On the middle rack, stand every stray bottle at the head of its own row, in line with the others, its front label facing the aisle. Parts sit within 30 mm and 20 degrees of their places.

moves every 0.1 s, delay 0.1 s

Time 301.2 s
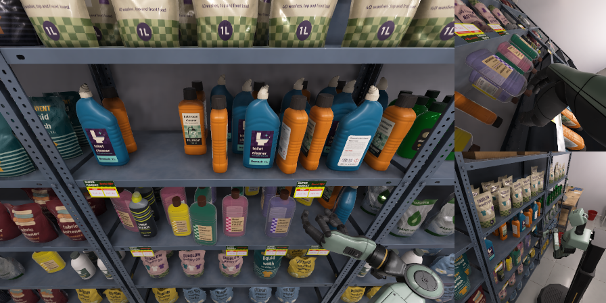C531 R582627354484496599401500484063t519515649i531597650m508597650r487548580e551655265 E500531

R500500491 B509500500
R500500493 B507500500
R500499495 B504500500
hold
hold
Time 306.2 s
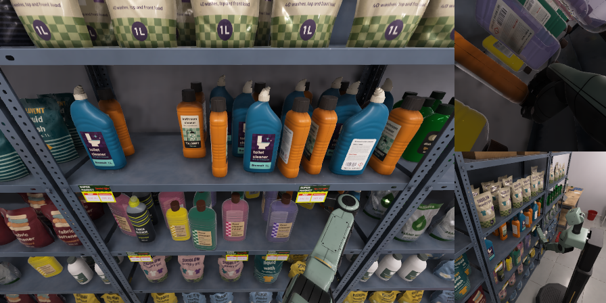C531 R576624417499496600400500499036t520529648i530584650m508585650r486550568e552637296 E500531

R500493500r500502499
R500490499
R501490497
R504493493t498528491i499485496
R507494489
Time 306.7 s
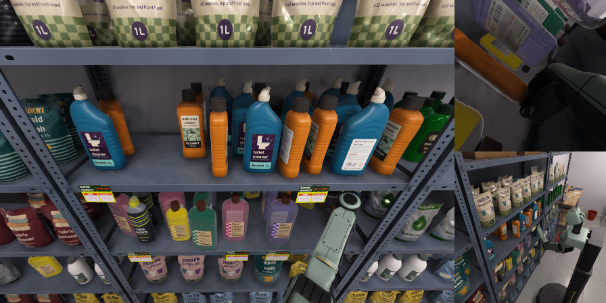C531 R577621416499496600400500499036t522529649i530585650m508584650r486552567e552637296 E500531

R510495484
R513496478
R517498472
R521498467500501500500
R524499462
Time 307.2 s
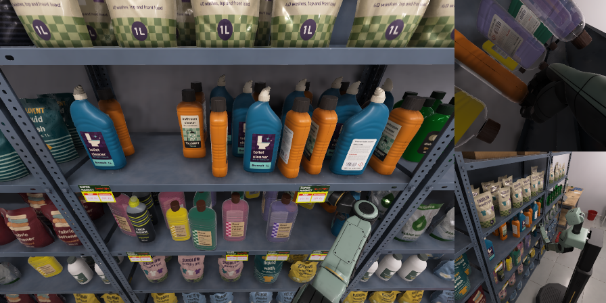C531 R584620404500496600400500500036t521529648i531584650m508584650r486552567e555639291 E500531

R525498458
R524498456
R521498455
R517498454t498528492i499486497m499487496
R512498452
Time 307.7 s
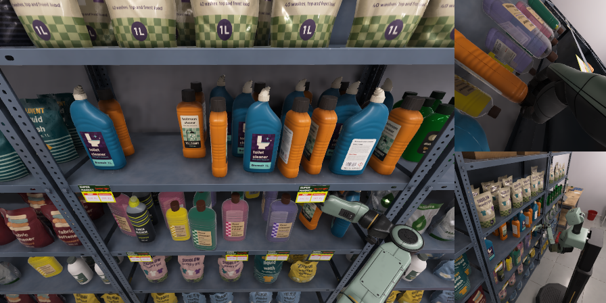C531 R597620380500496600400500500036t521529648i531584650m508584650r486552567e560643279 E500531

R506497453
R499496454501499500500
R493493456501498500500
R487491459500497500500
R480487464500496501500
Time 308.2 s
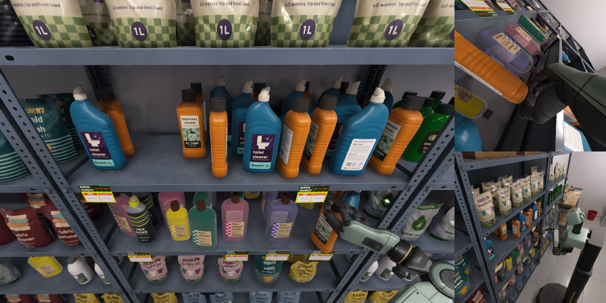C531 R598618355499496600400500499036t520529649i532584650m508584650r486552567e558650266 E500531

R475484468500494501500
R471480473501493500500
R468476478501493500500
R465473483500492500500
R463470486500490500500
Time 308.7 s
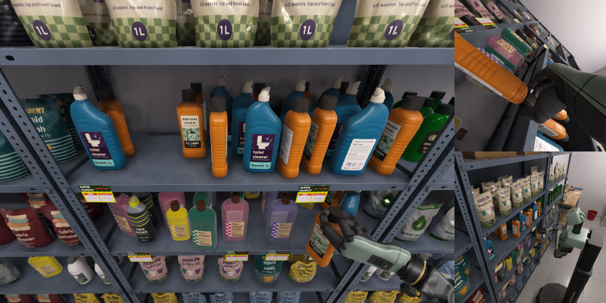C531 R582608339489497599401500489036t520529649i532584650m508584650r486552567e554654260 E500531

R461468489501490500500
R460467491501490501500
R459466491501490501500
R459465491501489500500
R460465492501489500500
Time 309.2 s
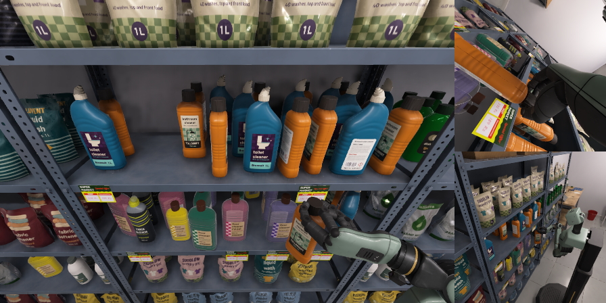C531 R560591333472497596404500472036t520529649i532584650m508584650r486552567e555653263 E500531

R460466492501490501500
R459467492501490501500
R459466492501490501500
R460466493501490501500
R460467494500491500500
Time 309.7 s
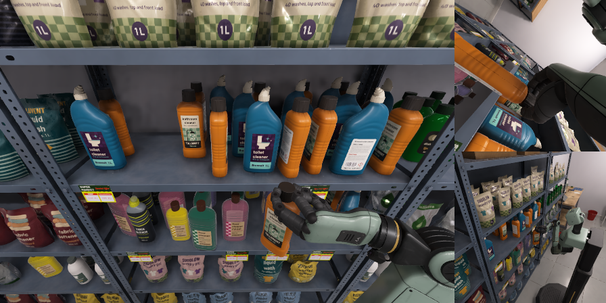C531 R537573328455497589411500455036t520529649i532584650m508584650r486552567e558648271 E500531

R459467495500491500500
R458467496501491501500
R458468497501491501500
R458469499501492501500
R457469501501493501500
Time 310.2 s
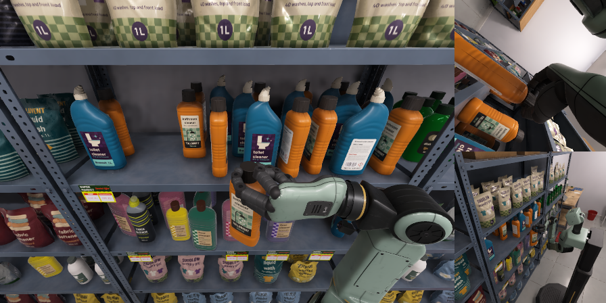C531 R513555326441497580419500441036t520529649i532584650m508584650r486552567e561638286 E500531

R457470503501493500500
R457471505501494500500
R457472507501496501500
R456474510501498501500
R456476513
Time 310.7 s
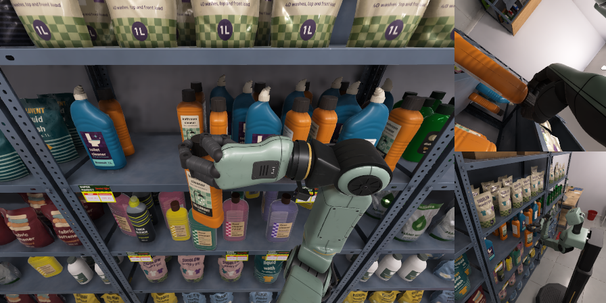C531 R488540328433497574426500433036t520529649i532584650m508584650r486552567e554624308 E500531

R459480515500502501500
R462483516500504501500
R467487516501505500500
R473491515501505500500
R479493514500505501500
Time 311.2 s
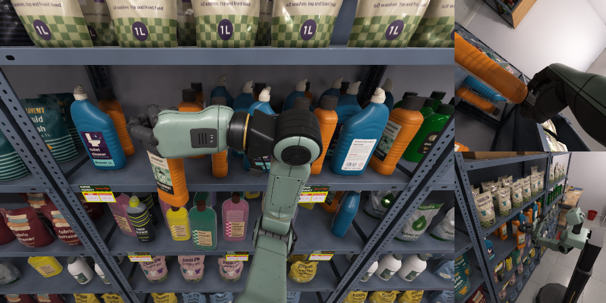C531 R467531337436496577423501436036t520529649i532584650m508584650r486552567e534613326 E500531

R485496512500505500500
R490498508500505500500
R495498505
R498499503500502500500
R500499501
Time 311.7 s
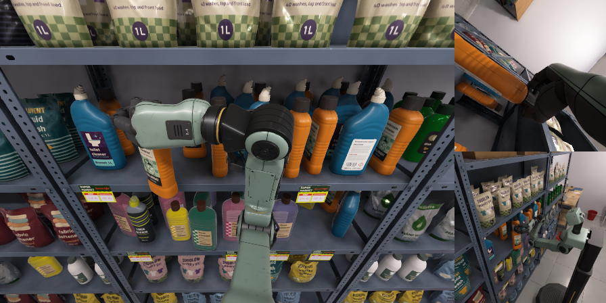C531 R460530342442496581419500442036t520529649i532584650m508584650r486552567e523611330 E500531

hold
hold
hold
hold
R501499499
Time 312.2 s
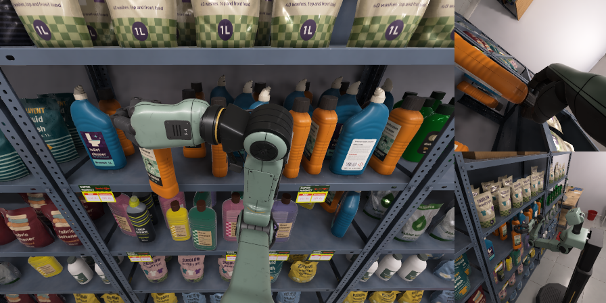C531 R460530342442496582418500442036t520529649i532584650m508584650r486552567e522611330 E500531

hold
hold
hold
hold
hold
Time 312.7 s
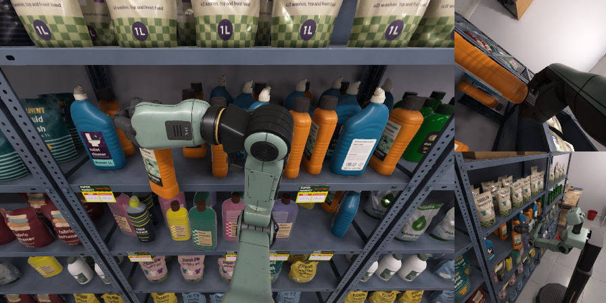C531 R460530342442496582418500442036t520529649i532584650m508584650r486552567e522611330 E500531

R500498500
R499498502501501500500
R496498505501503500500
R492499507500505500500
R488499510500507500500
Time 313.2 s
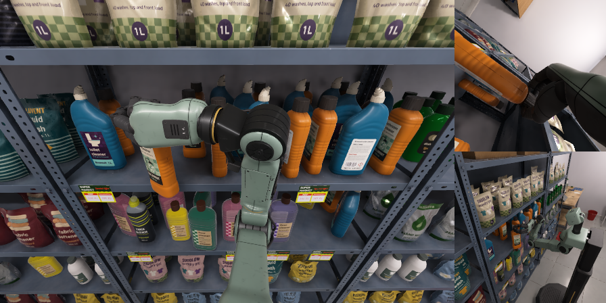C531 R459530344445496583416500445036t520529649i532584650m508584650r486552567e520611331 E500531

R485499514500509500500
R482498517500510500500
R480498519500512500500
R479499520500513500500
R479499519501513500500
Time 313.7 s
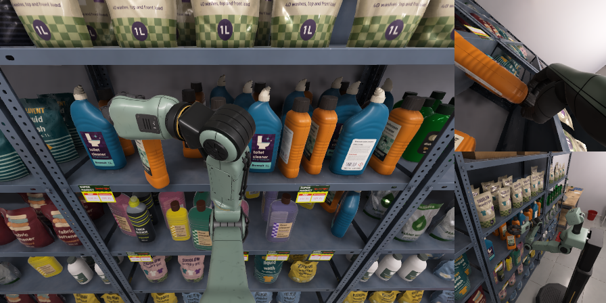C531 R450530354462496592408500462036t520529649i532584650m508584650r486552567e503610333 E500531

R481498517501511500500
R484498513500509500500t499528492i497486496m500487495
R488499509500508500500
R492499506501506500500
R495501503
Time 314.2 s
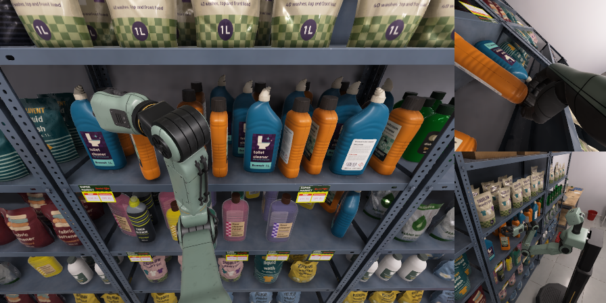C531 R442530362479496598402500479036t520529649i531584650m509584650r486552567e481611330 E500531

R498502501500502500500
R500504500
R500505499
R500504499
R500503499t499521495i499490498m499491497
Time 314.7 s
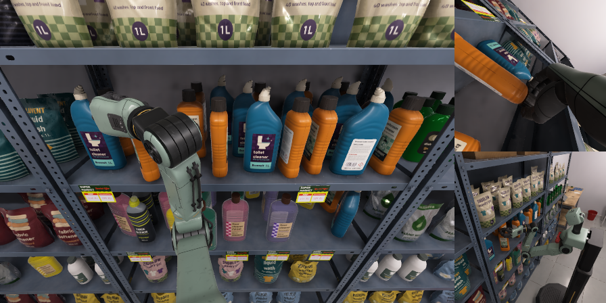C531 R441533363482496598402500482036t520529649i530584650m509584649r486552567e477614327 E500531

R500502499t499507498i500496499m500497499
Rt501500500i500501500m500501500
Rt500499500
Ri500501500
Rt500499500m500501500
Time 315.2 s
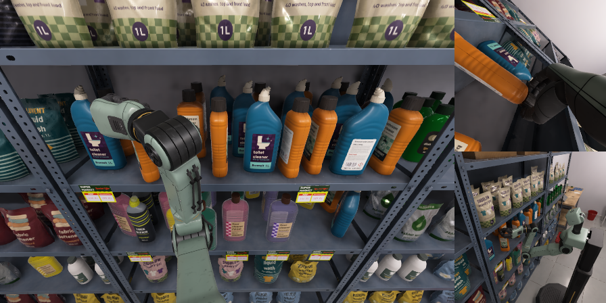C531 R441534363482496598402500482040t519526649i531585650m509586650r486552567e477615327 E500531

Rt500498500i500503500m500503500
Rt500497500i500503500m500503500
hold
Ri500501500r500498505
Rt500499500m500501500r500496508
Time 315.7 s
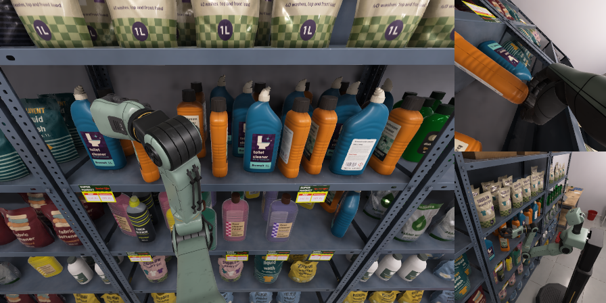C531 R441534363482496598402500482046t519524649i531589650m509589650r486552567e477615327 E500531

Rt500496500i500504500m500504500r500497509
Rt500492500i500508500m499508500r500499507
Rr500500505
hold
hold
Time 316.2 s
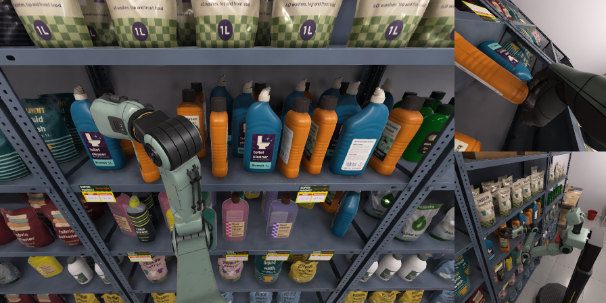C531 R441534363482496598402500482061t519516649i531596650m508596650r487548579e477615327 E500531

Ri500501500
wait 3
R500500499500499500500
R501500498500498501500
R503500495500496501500
R504500492500493500500
R505500489500491500500
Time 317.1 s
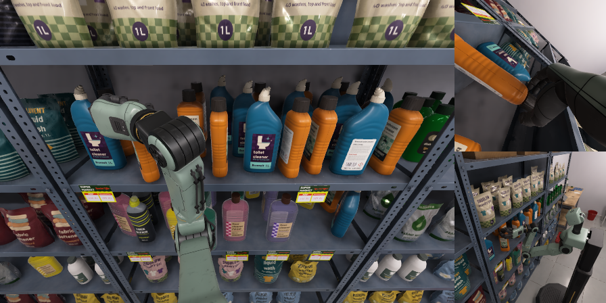C531 R441534362478496598402500478063t519515649i531597650m508597650r487548579e480615327 E500531

R506501488500490500500
R505500489500490500500
R503500491500492500500
R502500494500495500500
R501500496500497500500
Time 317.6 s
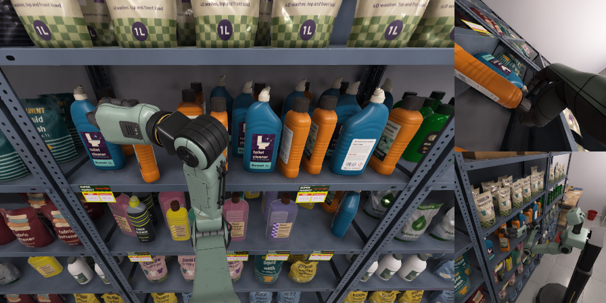C531 R443534355462496593407500462063t519515649i531597650m508597650r487548579e491616329 E500531

hold
hold
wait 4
R500500501
hold
hold
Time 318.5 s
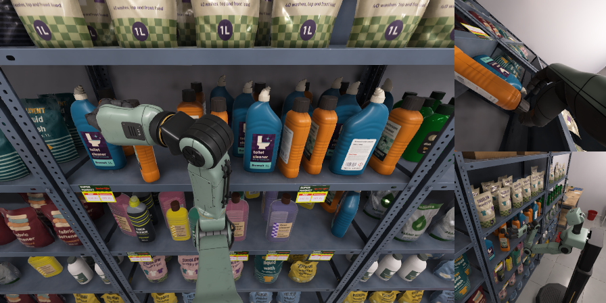C531 R443534355460496591408500460063t519515649i531597650m508597650r487548579e493616330 E500531

hold
R499500500500501500500
R499500501500503500500
R498500503500506500500
R496500505500509500500
R495499507500512500500
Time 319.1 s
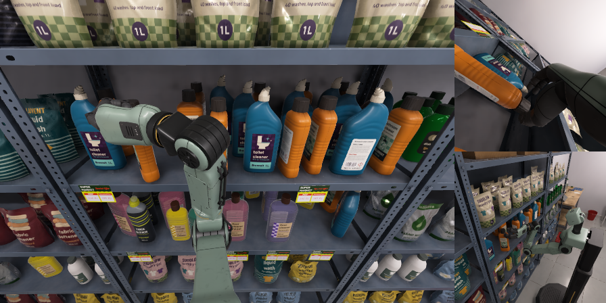C531 R443534356464496593407500464063t519515649i531597650m508597650r487548579e489616329 E500531

R495500508500513499500
R495500508500514499500
R495500508500514500500
R495500507500513500500
R496500507500513500500
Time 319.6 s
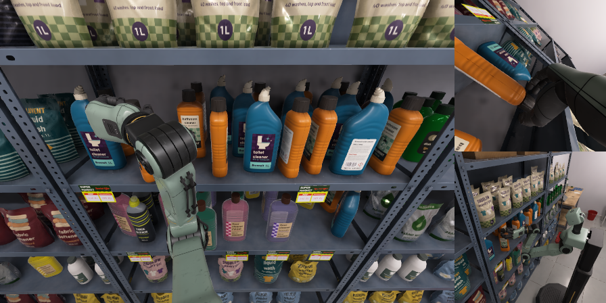C531 R441534360488496599401500488063t519515649i531597650m508597650r487548579e472615326 E500531

R496500507500513500500
R496500506500512500500
R497500503500512500500
R498500501500512500500
R497500500500512500500
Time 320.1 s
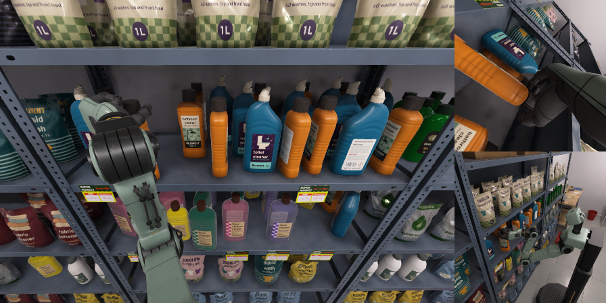C531 R440534364511496599401500511063t519515649i531597650m508597650r487548579e456615318 E500531

R497500500500512500500
R498500500500512500500
R498500499500512499500
R498499499501511499500
R498499499501511500500t500502500i500498500m500498500
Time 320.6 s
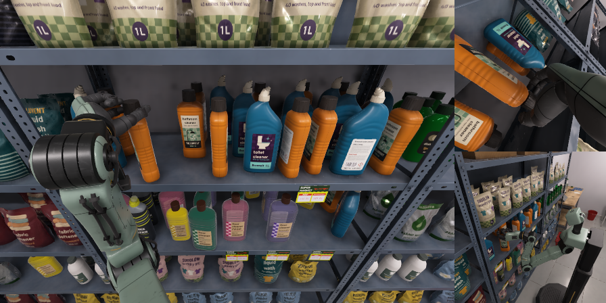C531 R440534364533497595405500533063t519515649i531597650m508597650r487548579e443616308 E500531

R499500500500510500500t500506500i500495500m500495500
R499500500500509500500t500509500i500492500m500491500
R499499500500506500500t500511500i500490500m500490500
R499500500500503500500t500511500i500489500m500489500
Rt500510500i500489500m500490500
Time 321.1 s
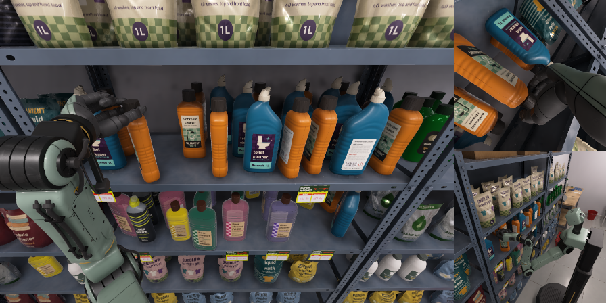C531 R440534363548496588412500548046t519524649i531589650m508588650r487548579e436616301 E500531

Rt501502499i500499500m500498499
Rt502514496i499496498m500495497r500500498
Rt503525493i498491497m500490495r500500496
Rt503527492i498488497m500487495
Rt503527492i499485497m500485495r500500496
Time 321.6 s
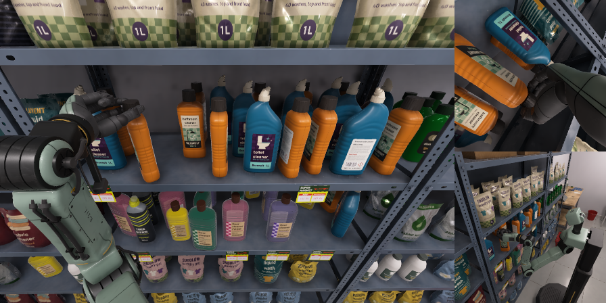C531 R440534364549496587413500549037t519529648i530585649m508585649r487549577e436616301 E500531

R500499499r500500497
R500496499r500500497
R500493500r500501497
R500491500501499500500
R500491499t500527493r500501497
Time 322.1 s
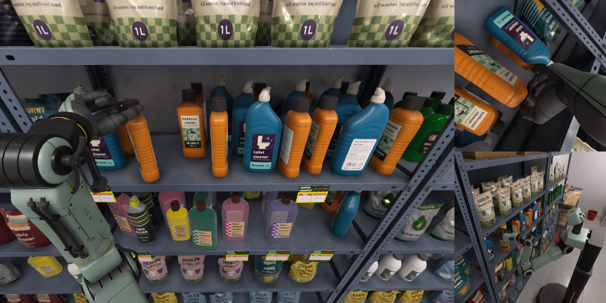C531 R440533363549497587413501549036t521529648i531584650m509584649r487549572e436615301 E500531

R501494499500497500500
R500495499500495500500t498527492r500501497
R500496500501493501500
R499497501500491501500
R499499502500488500500r500501499
